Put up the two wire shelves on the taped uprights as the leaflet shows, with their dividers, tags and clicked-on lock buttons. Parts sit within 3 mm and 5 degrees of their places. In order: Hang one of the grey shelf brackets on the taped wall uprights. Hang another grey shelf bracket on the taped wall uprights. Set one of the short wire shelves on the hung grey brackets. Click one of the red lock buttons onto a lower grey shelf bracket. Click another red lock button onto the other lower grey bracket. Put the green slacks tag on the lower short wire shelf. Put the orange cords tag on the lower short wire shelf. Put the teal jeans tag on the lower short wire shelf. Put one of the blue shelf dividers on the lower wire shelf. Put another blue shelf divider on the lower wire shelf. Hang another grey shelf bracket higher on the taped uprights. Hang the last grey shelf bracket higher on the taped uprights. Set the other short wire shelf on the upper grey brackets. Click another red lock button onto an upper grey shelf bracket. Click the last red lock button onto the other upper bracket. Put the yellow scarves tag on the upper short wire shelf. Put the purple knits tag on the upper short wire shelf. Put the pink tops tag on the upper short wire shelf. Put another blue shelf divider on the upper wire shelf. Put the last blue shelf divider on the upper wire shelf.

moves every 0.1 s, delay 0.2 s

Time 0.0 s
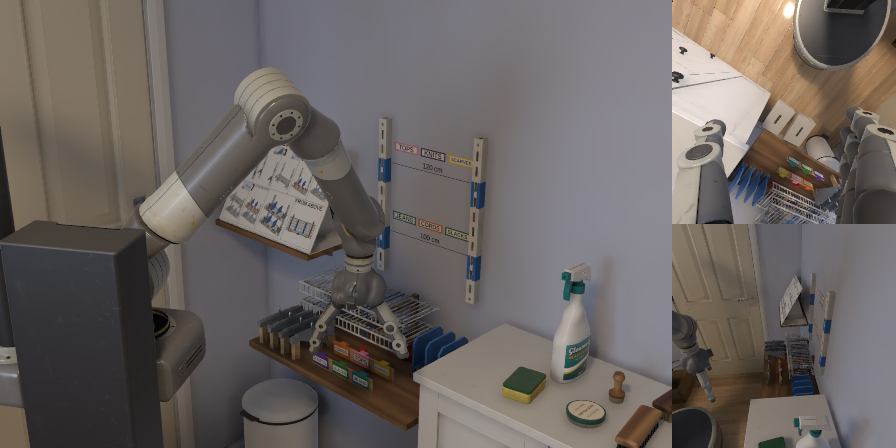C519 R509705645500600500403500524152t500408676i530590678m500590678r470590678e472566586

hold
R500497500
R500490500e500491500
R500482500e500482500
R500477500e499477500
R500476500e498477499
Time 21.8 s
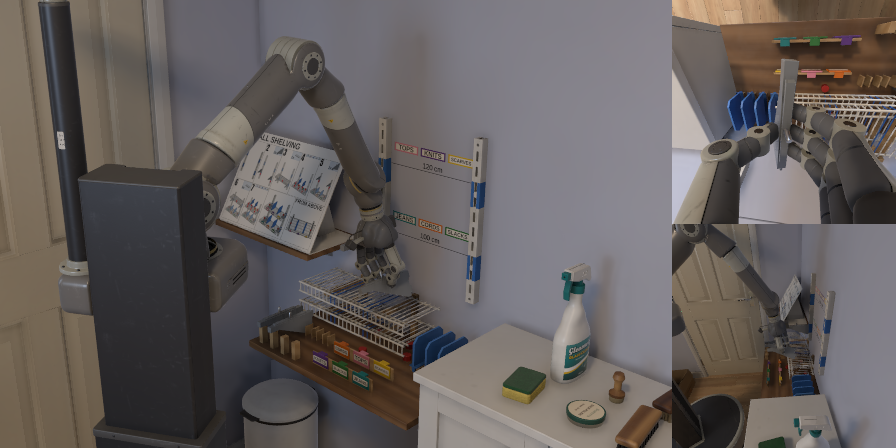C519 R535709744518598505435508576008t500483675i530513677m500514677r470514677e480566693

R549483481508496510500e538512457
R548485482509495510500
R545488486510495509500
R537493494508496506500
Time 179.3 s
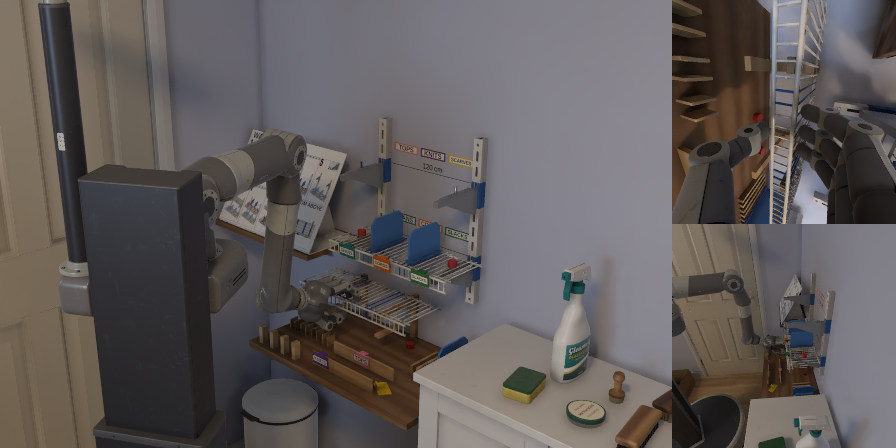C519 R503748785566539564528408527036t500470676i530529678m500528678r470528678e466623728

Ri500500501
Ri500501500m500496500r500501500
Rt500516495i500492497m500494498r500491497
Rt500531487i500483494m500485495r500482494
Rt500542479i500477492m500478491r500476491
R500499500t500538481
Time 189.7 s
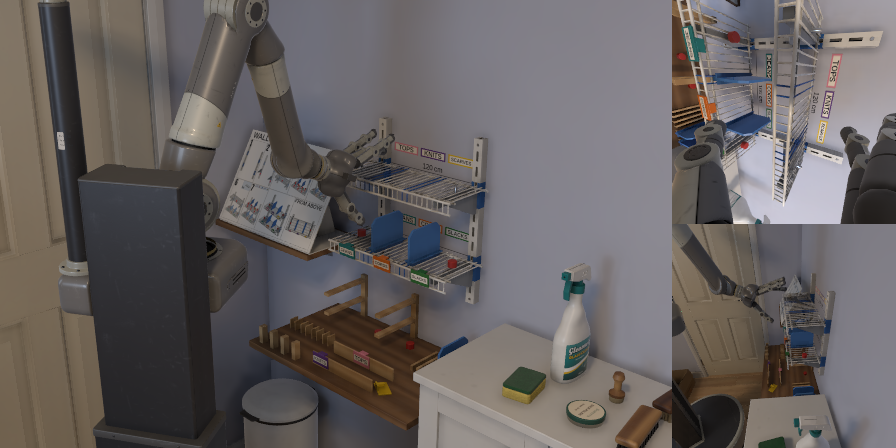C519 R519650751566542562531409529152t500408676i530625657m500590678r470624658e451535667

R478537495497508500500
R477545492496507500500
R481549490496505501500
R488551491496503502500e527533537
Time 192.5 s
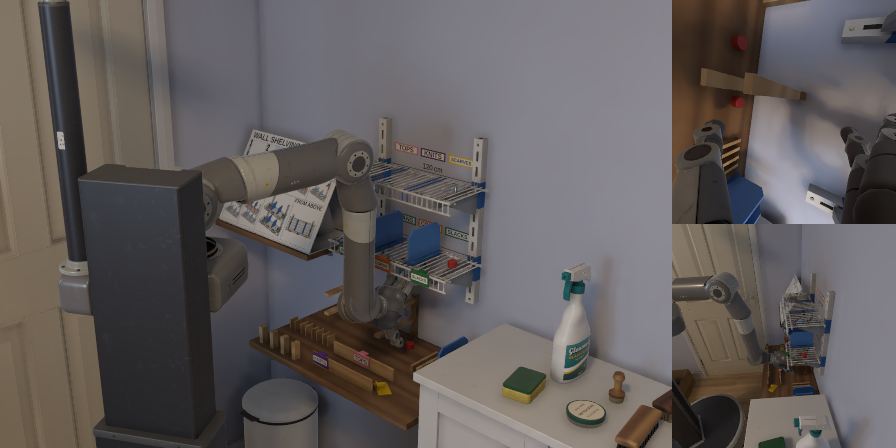C519 R546743768547537580517407532152t500407676i530625657m500590678r470624657e504623694

R504496510508496497500
R501497504
hold
hold
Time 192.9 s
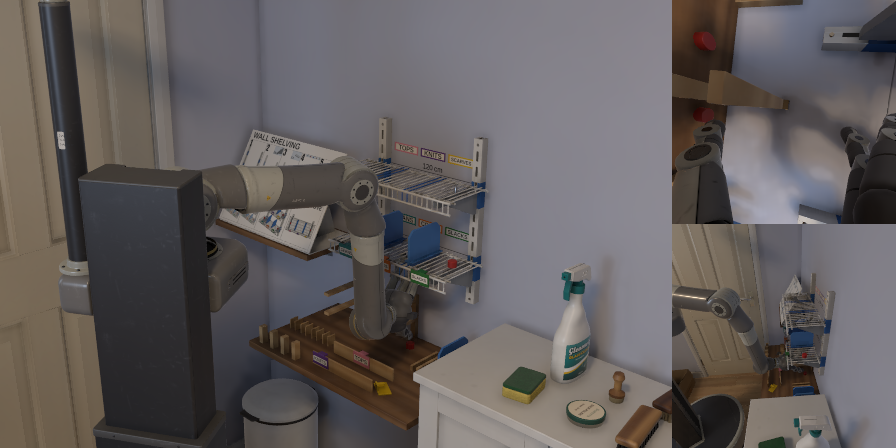C519 R549742775543521588509402519152t500407676i530625657m500590678r470624657e506632691

hold
R501505505
R503509509501500500500
R503512511
R503513511
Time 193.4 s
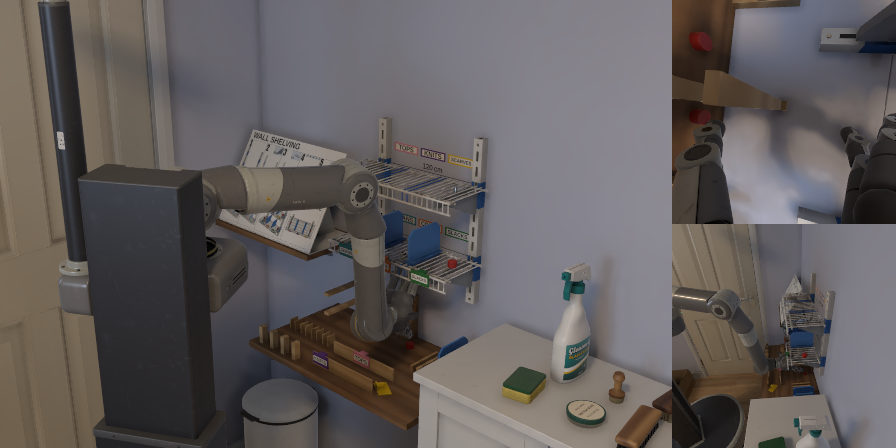C519 R550743776543521588509402519152t500407676i530625657m500590678r470624657e505635692

R502512507
R501509503
R500505500
R499503498
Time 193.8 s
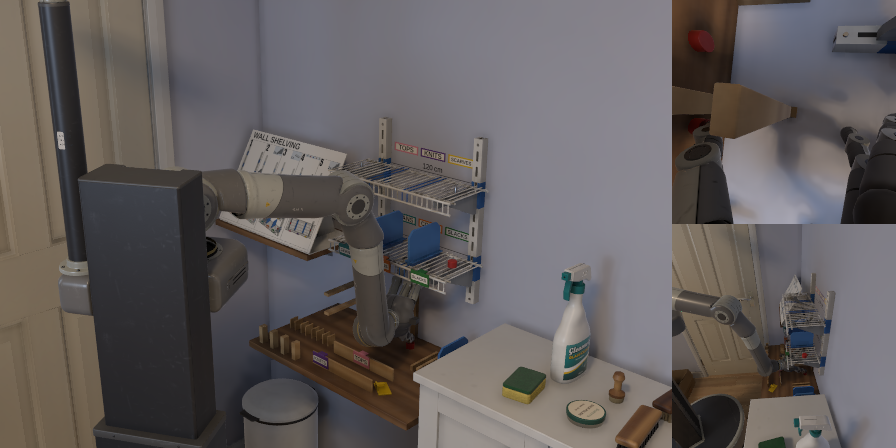C519 R551748780543520588509402518152t500409677i530625657m500590678r470624657e503641693

R498502493498501501500t500496498
R496502486497501502500t500495498
R495501478496501502500t500494497
R494501472494501503500t500493497
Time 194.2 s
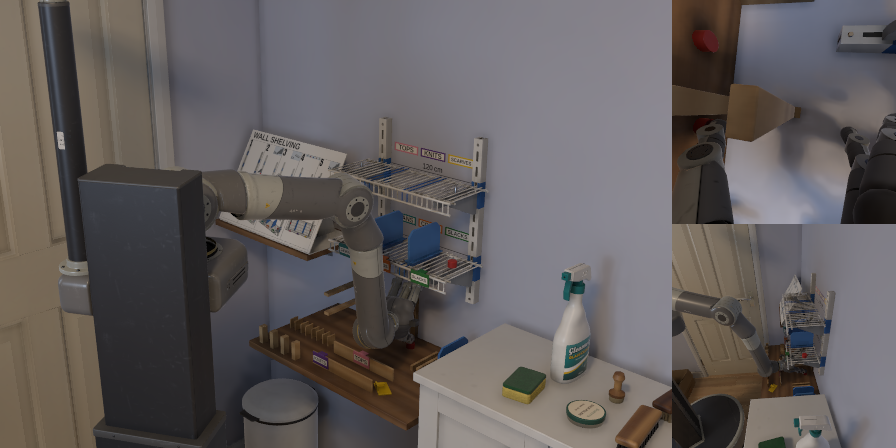C519 R550749778543522588510402519152t500412677i530625657m500590678r470624657e504639693

R494502472491502505500t500492497
R496502474489502507500t500491497
R497503475488502507500t500491496
R498505474488502507500t500490495
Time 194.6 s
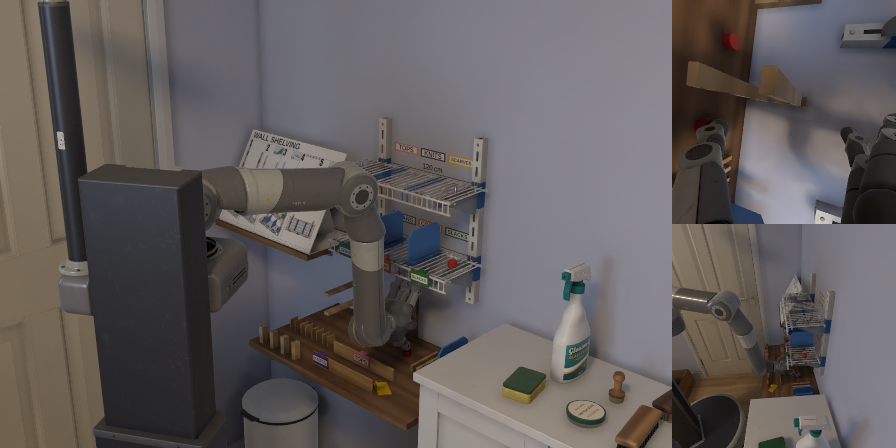C519 R548749768544532584516405528152t500411678i530625657m500590678r470624657e506629691

R499505470491503506500
R502504466493503504500t500488494
R505504463496503502500t500488494
R508504461t500488494
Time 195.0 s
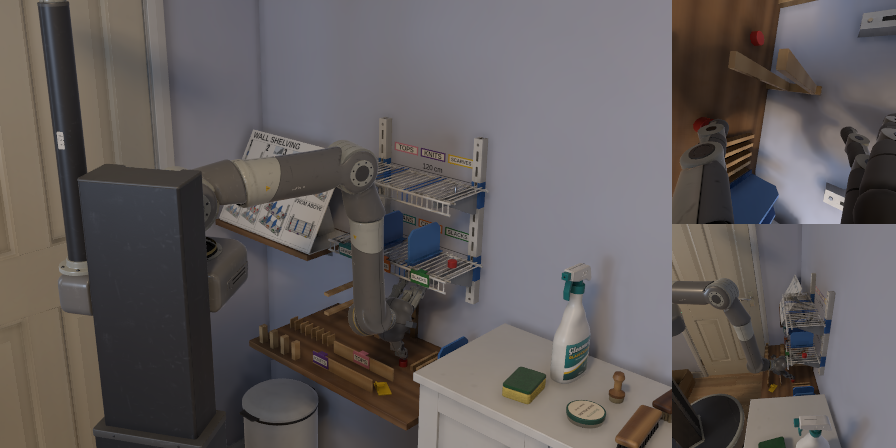C519 R548750754543548576525412541152t500411677i530625657m500590678r470624657e506619691

R508504460499502500500t500487494
R506504459499503500500t500487493
R501504459499503499500t500487493
R496505459499503499500t500487493
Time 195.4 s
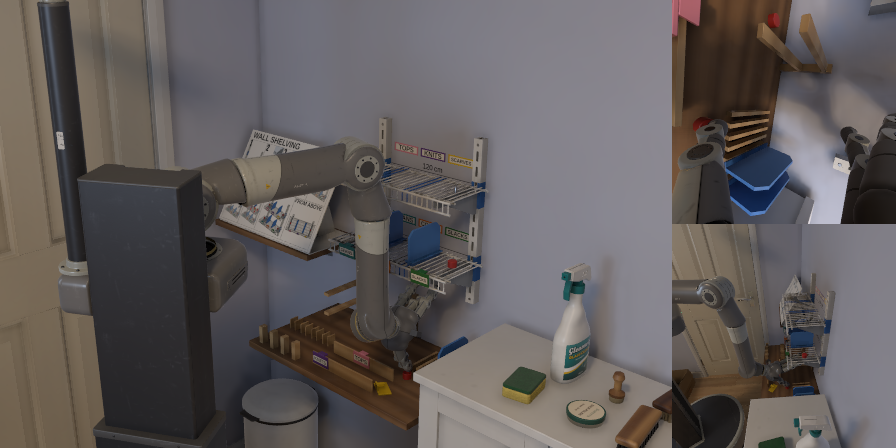C519 R550750739545549574527413541152t500409677i530625657m500590678r470624657e510617683

R489505462499503500500
R483505464499503500500t500486493e506502486
R477505467
R475505470500502500500t500485493
